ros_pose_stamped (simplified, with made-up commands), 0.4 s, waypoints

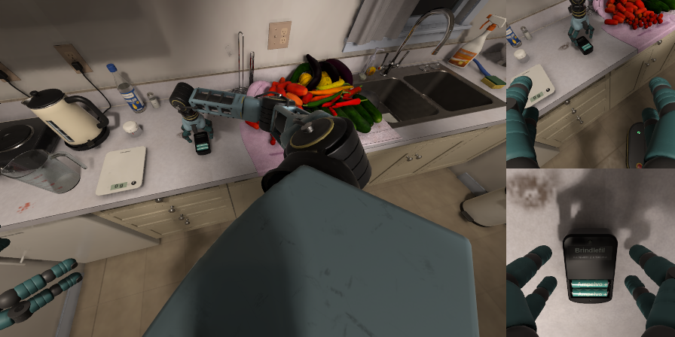R 561 -391 68, 15 -14 -98, -70 -71 0, 76, tips 19 -46 131, 19 46 131, -19 46 131, -19 -46 131. L 383 89 339, 23 -83 -51, -97 -18 -14, 112, tips 19 66 131, 19 -66 131, -19 -66 131, -19 66 131. Camera 90 -60 617, 28 -46 -84, -86 -51 0
right_pose: {position: {x: 0.5611, y: -0.3908, z: 0.0678}, orientation: {x: 0.920, y: -0.377, z: 0.096, w: 0.039}}
right_gripper: {position: 0.0762}
right_thumb: {thumb_x: 0.0186, thumb_y: -0.0462, thumb_z: 0.1309}
right_index: {index_x: 0.0186, index_y: 0.0462, index_z: 0.1309}
right_middle: {middle_x: -0.0186, middle_y: 0.0458, middle_z: 0.1310}
right_ring: {ring_x: -0.0186, ring_y: -0.0457, ring_z: 0.1307}
left_pose: {position: {x: 0.3830, y: 0.0887, z: 0.3392}, orientation: {x: 0.647, y: -0.581, z: 0.416, w: 0.266}}
left_gripper: {position: 0.1117}
left_thumb: {thumb_x: 0.0186, thumb_y: 0.0661, thumb_z: 0.1310}
left_index: {index_x: 0.0186, index_y: -0.0662, index_z: 0.1310}
left_middle: {middle_x: -0.0186, middle_y: -0.0662, middle_z: 0.1310}
left_ring: {ring_x: -0.0186, ring_y: 0.0662, ring_z: 0.1310}

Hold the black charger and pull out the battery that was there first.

right_pose: {position: {x: 0.5621, y: -0.3925, z: 0.0618}, orientation: {x: 0.921, y: -0.378, z: 0.084, w: 0.034}}
right_gripper: {position: 0.0759}
right_thumb: {thumb_x: 0.0186, thumb_y: -0.0453, thumb_z: 0.1309}
right_index: {index_x: 0.0186, index_y: 0.0457, index_z: 0.1309}
right_middle: {middle_x: -0.0186, middle_y: 0.0457, middle_z: 0.1311}
right_ring: {ring_x: -0.0186, ring_y: -0.0448, ring_z: 0.1311}
left_pose: {position: {x: 0.3833, y: 0.0898, z: 0.3386}, orientation: {x: 0.647, y: -0.581, z: 0.416, w: 0.266}}
